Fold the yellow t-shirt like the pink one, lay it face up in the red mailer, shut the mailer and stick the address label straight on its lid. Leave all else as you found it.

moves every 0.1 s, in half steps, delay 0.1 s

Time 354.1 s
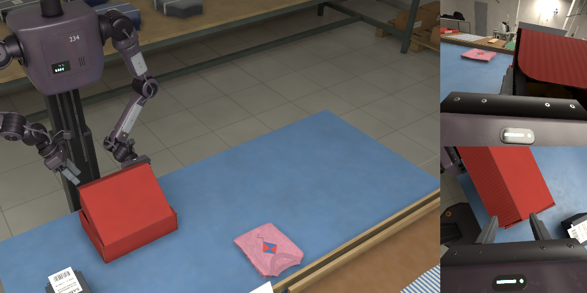C536 R374772578550586497523484404058e265706577 L431799606559498420420492441002e422748702

R564510527506480523500e631538456
R565510528505478525500e633508453
R561510528504478524500e628484457
R551512524505480522504e614472467
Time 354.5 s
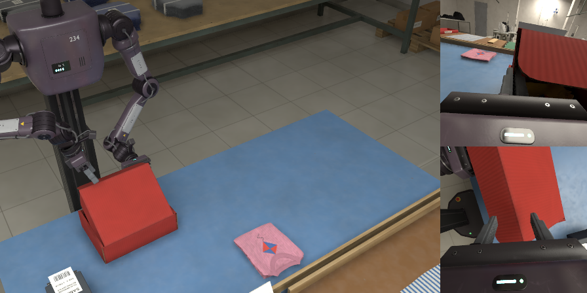C536 R388774583534594508540494409061e292715568 L431799606559498420420492441002e421748702

R537512520505480522500e599468476
R523510515504482519500e581468486
R512510510502490511500e548478493
R506510506e519488496
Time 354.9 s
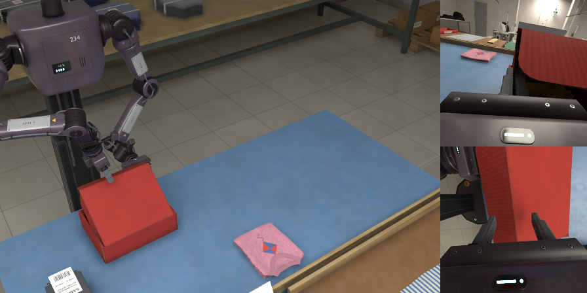C536 R397777586516597515553504416065e314708562 L431799606559498419420492441002e422748702

R501512506e507494497
R502514504e506494499
R499516504e506494499
R499516504500500500497e506494499
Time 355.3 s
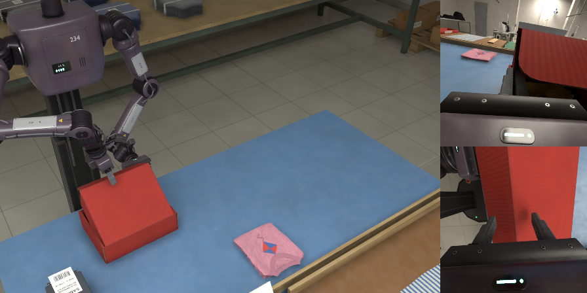C536 R398780587515598516554505416065e317706562 L431799606559499420420492441002e422748702

R501516503e506496499
R501516503e506496499
Re503498499
R498502503
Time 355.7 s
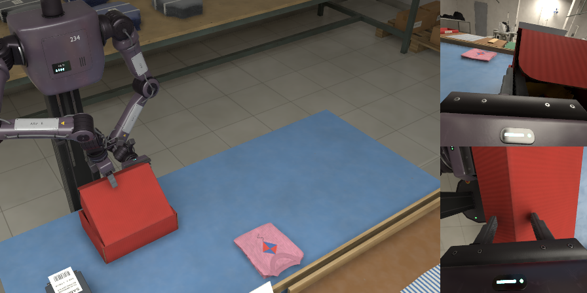C536 R398784588515598516554505416062e318705561 L431799606559499420420492441002e422748702

hold
R498500503
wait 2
L501498503500500500510
L501498503500500500513e497500508
L501498503501502498500e495500511
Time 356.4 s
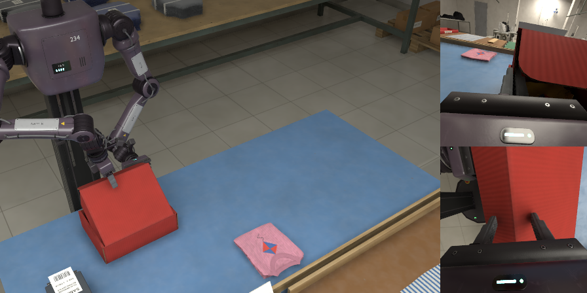C536 R398784588515598516554505416062e318705561 L431799606559499419420492441002e422748702

L501498503501502498521e496500509
Le496500507
L499500504501502498500
L493500514502502497500e492498519
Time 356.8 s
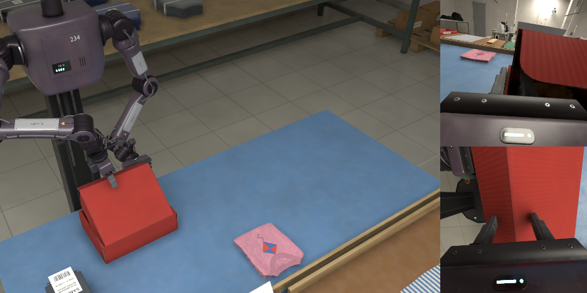C536 R398784588515598516554505416062e318705561 L431799606558499419419494442023e421748705

L485500526502502497500e483498530
L479498532501502498500e481496533
L481498533502504497500e488494533
L486500525508512495503e511486538
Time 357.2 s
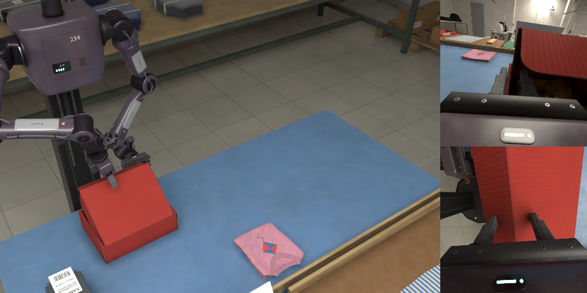C536 R398784588515598516554505416062e318705561 L429799611557499418418496443023e418747710

L497500515516520494504e536478543
L506498513519522493500
L509496515518522495506
L512494518518524495500
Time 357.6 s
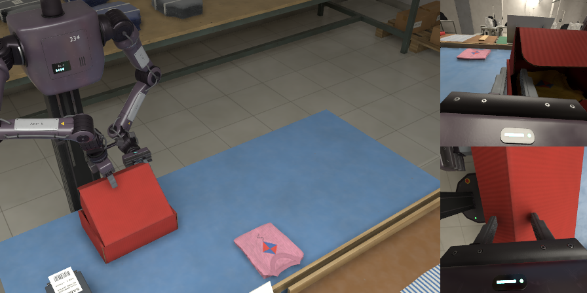C536 R398784588515598516554505416062e318705561 L428799615546505412411505454023e425743719

L514492519518524495500
L516492520518524495500
L519492519518524495504
L519490519519522493500
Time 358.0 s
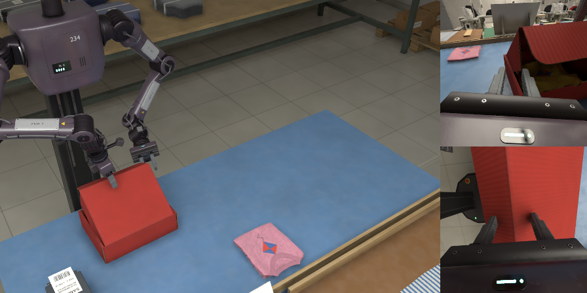C536 R398784588515598516554505416062e318705561 L431797619530517406405514472029e440732725

L515492517519522493500
L513492516518524495500
L512492515518524495505
L508494513520524494500
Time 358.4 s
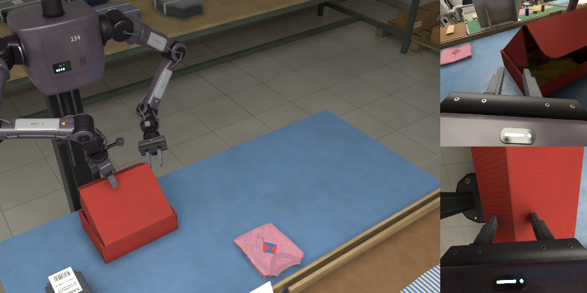C536 R399784588515598516554505416062e318705561 L435796623515529405403521491033e453719728

L506496509520524494503
L506496509520526494500
L506496509520526494503
L507496507522526493500
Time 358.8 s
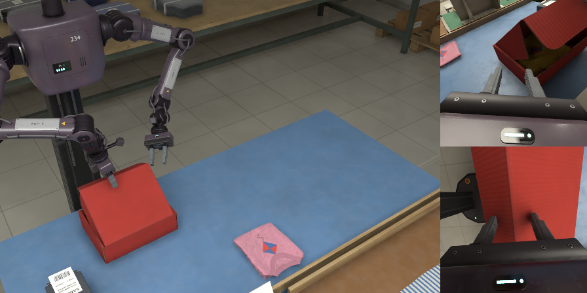C536 R399784588515598516554505416062e318705561 L438795625499543410404525513041e461706729

L507496507522526493503
L507496507520526494500
L508496505520526494503
L509496504520526494500
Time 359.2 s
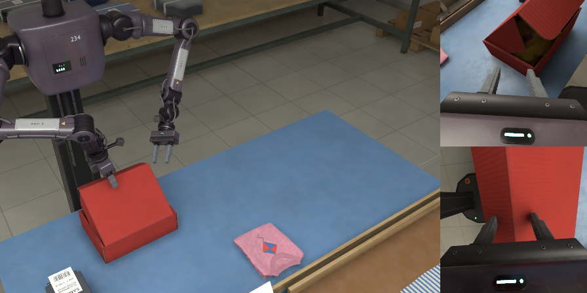C536 R399784588515598516554505416062e318705561 L440795627484558420410525536047e465696728

L509494504520526494503
L509494504522526493500
L508496503522526493503
L508498503520526494500
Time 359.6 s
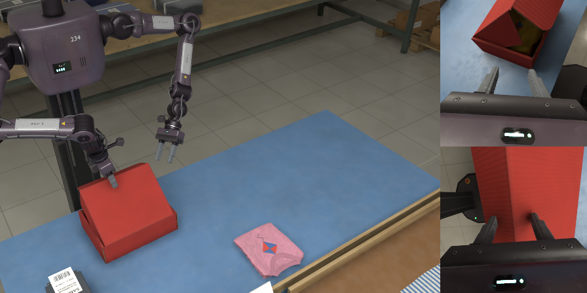C536 R399784588515598516554505416062e318705561 L443794627473570434421522557053e467691727

L509496501520526494503
L509496501523526494500
L508496498520524494500
L503496499512514496500
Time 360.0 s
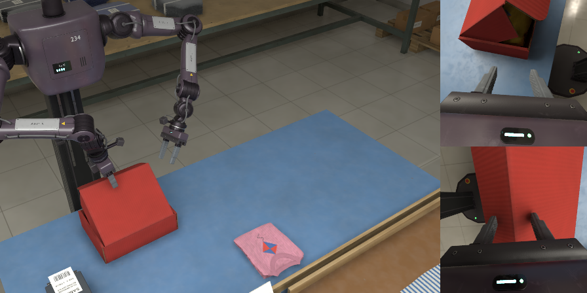C536 R399784588515598516554505416062e318705561 L445793627465581453435515574059e469694723

L499498502
hold
hold
hold
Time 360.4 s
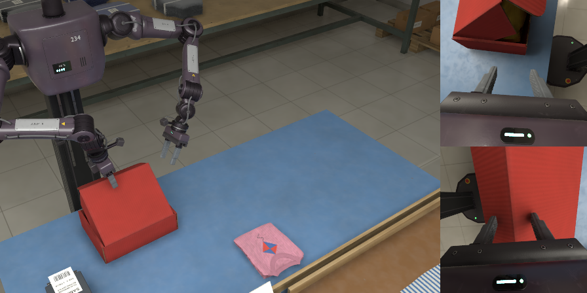C536 R399784588515598516554505416062e317705561 L446793627464584459440512579059e470696720

hold
L496498499
L496496499
L497496501
hold
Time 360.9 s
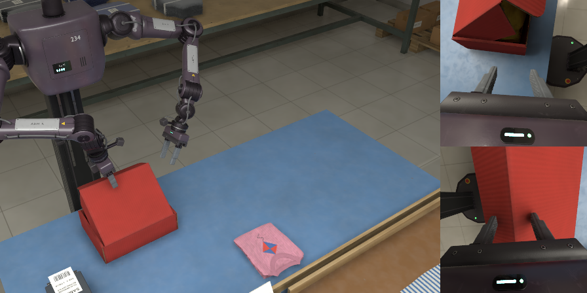C536 R399784588515598516554505416062e317705561 L446793627464584459440512579059e470696720

hold
R496504502495500497500
R495508504488500492496
R494510506487500491500
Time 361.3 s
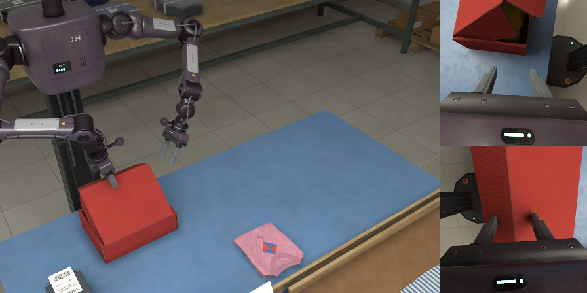C536 R399785588516598513554502416062e317705561 L446793627464584459440512579059e470695720

R494510506488500492495
R495510504488500492500
R496510502488500492497
R496510502488500492500
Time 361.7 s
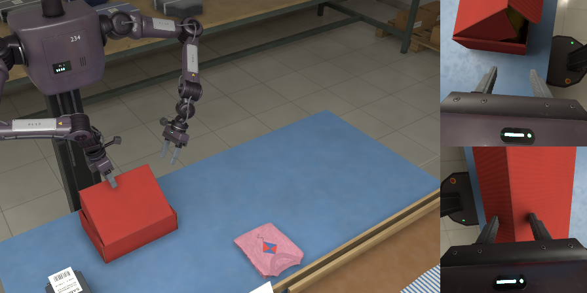C536 R398787589522597504554491416055e314707562 L446793627464584459440512579059e470695720

R496510502487500491497
R497508501487500491500
R497508501488500492497
R497510501489500491500
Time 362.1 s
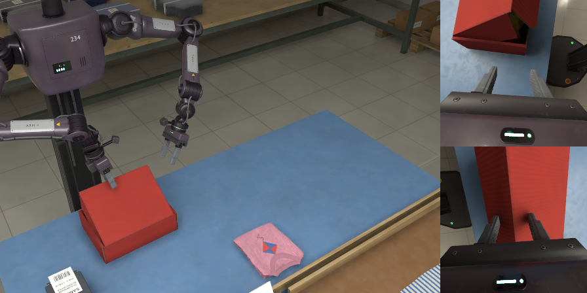C536 R398789589528596494553479418050e312708562 L446793627464584459440512579059e470696720

R497508501489500491500
R496504499492500495500
hold
hold
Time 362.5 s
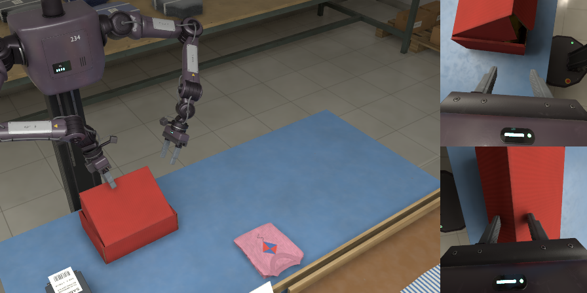C536 R398791590533594488552471419049e309710563 L446793627464584459440512579059e470696720

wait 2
R500504500495500497500
R501508498492500495497
R498508499490500493500
R499508497488500492500
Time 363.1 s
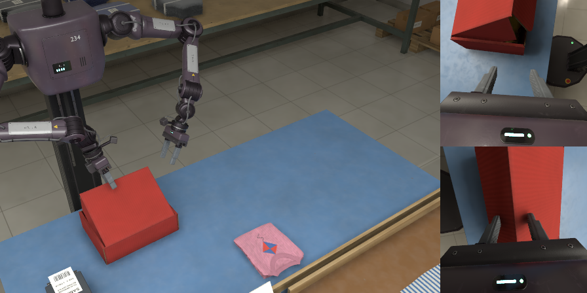C536 R398792589534593485551468420049e309710563 L446793627464584459440512579059e470696720

R498508499488500492496
R497508501490500493497
R497508501492498495500
R497508501490498493497
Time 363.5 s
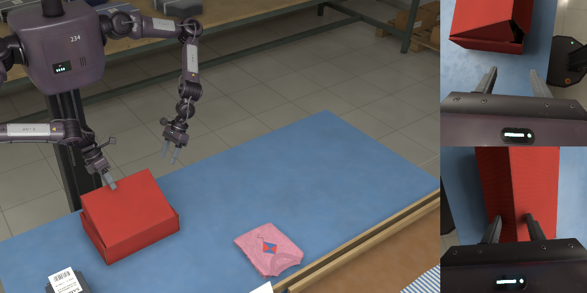C536 R398793589539589477549459423045e307711563 L446793627464584459440512579059e470696720

R497508501491500492500
R497508501491500492497
R497506501490500493500
R497506501492500495500
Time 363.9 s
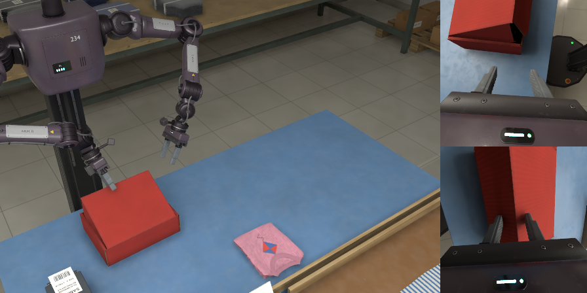C536 R398795589544585472548451427040e306710563 L446793627464584459440512579059e470696720

R497504501495500497500
R497502501
hold
hold
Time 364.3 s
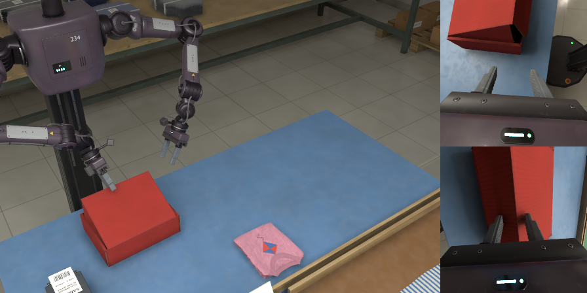C536 R398796589546583468546447429039e306710563 L446793627464584459440512579059e470696720

hold
L505490484503490502503
L514484471508478503504
L516484465508472503500
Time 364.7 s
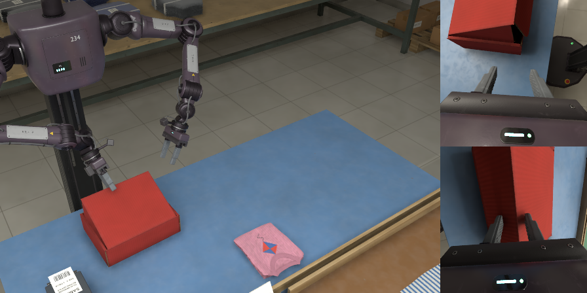C536 R398796589546583468546447429039e306710563 L447792626464584459437511577059e470696720

L514486464507472504504
L512486460507472504500
L510490459508472503500
L507492459508472503500
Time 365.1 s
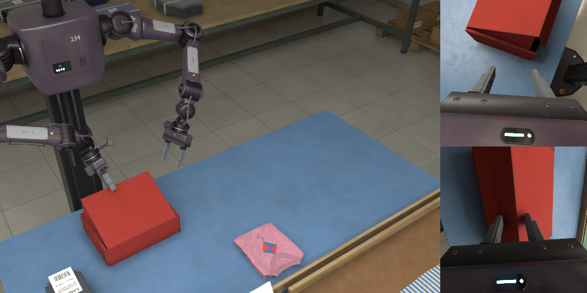C536 R398796589546583468546447429039e306710563 L450789617470585457422504562065e470699716

L506492458507472504503e503518466
L505494456507472504500
L505496456508472503500
L503498454508472503500
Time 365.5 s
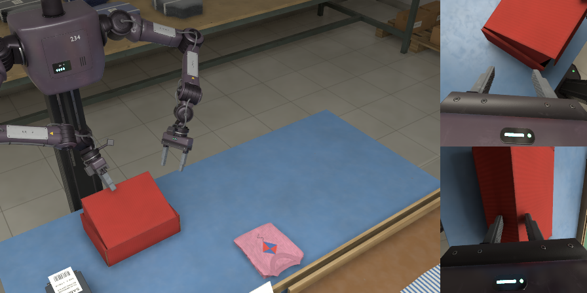C536 R398796589546583468546447429039e307710563 L453788608477587456410498544068e471703709

L505498453508472503503
L501500451508472503500
L497502446507470504500
L492506440507470504500
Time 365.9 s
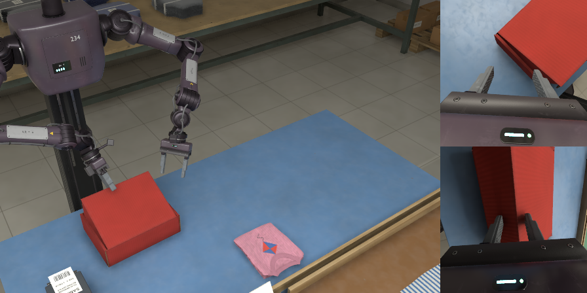C536 R398796589546583468546447429039e307710563 L454788597484589458403494523071e470709699

L486508434508470503504
L481512430508468503500
L478514428508468503500
L476516427508470503500
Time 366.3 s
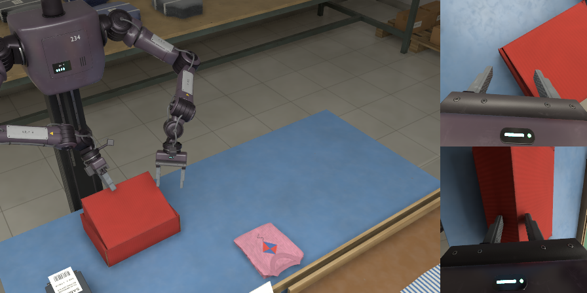C536 R398796589546583468546447429039e307710563 L452790582491591460401490499075e466716684

L475518429508470505503
L473520432508470505500
L473520435508470503500
L472522444508468503500
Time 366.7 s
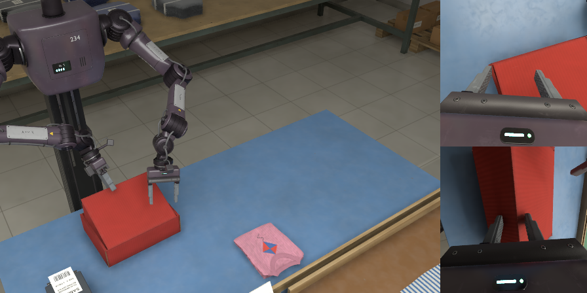C536 R398796589546583468546447429039e307710563 L446795566496594465404487475078e457720665

L472520448505470503500
L473522454503480502500
L472524458502490501500
L471528460502494501500
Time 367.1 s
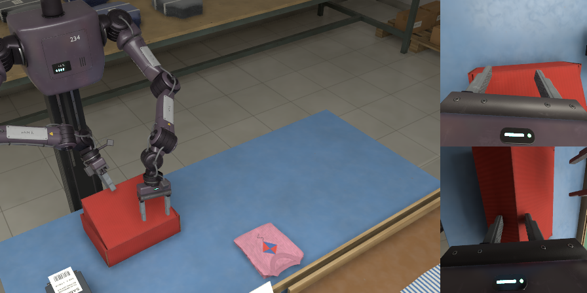C536 R398796589546583468546447429039e307710563 L440800554501595469412486455078e447721650

L472532463502494501500
L476534470500494500500
L480536480500494500500
L485534490
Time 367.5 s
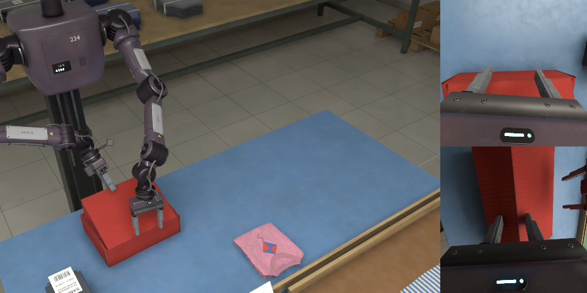C536 R398796589546583468546447429039e306710563 L435808545502596471414486451078e435719639

L489534495
L494536498
L495534504e443484467
L495522511e470496488
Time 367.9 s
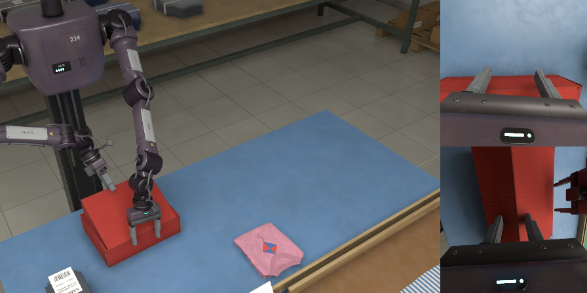C536 R397796589546583468546447429039e306710563 L432816542502596471415486449078e423716631

L498508513
L499496509
hold
hold
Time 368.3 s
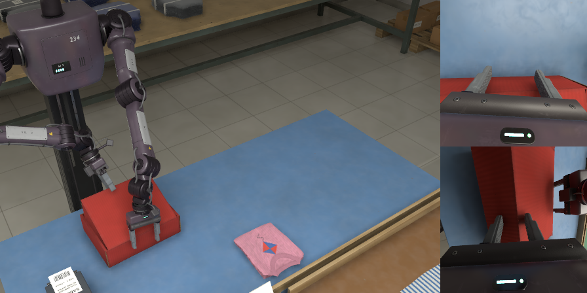C536 R397796589546583468546447429039e306710563 L432820542502596471415486449078e419715629

hold
hold
L499494509e511508509
L496494514e521518519
L494496517e525520521
